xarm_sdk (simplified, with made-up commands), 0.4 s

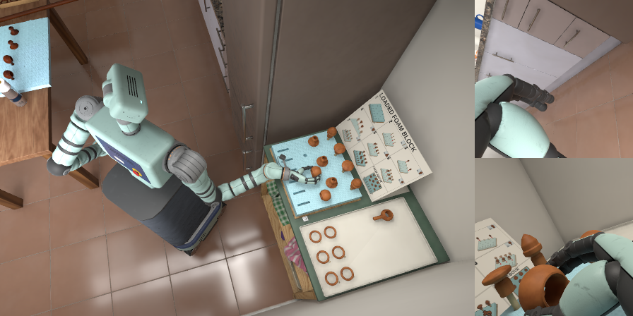R 391 -624 935, 85 -50 -17, -47 -86 18, 43, tips 13 12 104, 21 68 105, 6 68 105. L 82 384 692, 17 29 -94, -98 8 -16, 81, tips 13 10 103, 18 -89 104, 3 -90 105. Base. Camera -210 -657 2216, 33 26 -91, 56 -83 -3
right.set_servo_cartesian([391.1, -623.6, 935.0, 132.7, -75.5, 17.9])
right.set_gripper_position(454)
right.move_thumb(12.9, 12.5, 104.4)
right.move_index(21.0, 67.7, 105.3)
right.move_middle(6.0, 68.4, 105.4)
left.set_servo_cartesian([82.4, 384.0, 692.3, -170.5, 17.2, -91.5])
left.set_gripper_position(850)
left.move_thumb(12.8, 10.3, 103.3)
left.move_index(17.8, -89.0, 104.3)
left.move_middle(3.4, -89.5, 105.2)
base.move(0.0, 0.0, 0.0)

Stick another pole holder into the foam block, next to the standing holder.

right.set_servo_cartesian([391.1, -624.6, 930.4, 132.8, -75.5, 17.8])
right.set_gripper_position(296)
right.move_thumb(16.1, 52.1, 89.3)
right.move_index(18.1, 44.8, 100.3)
right.move_middle(5.2, 47.4, 99.5)
left.set_servo_cartesian([82.1, 384.1, 692.2, -170.6, 17.2, -91.5])
base.move(0.0, 0.1, 0.0)
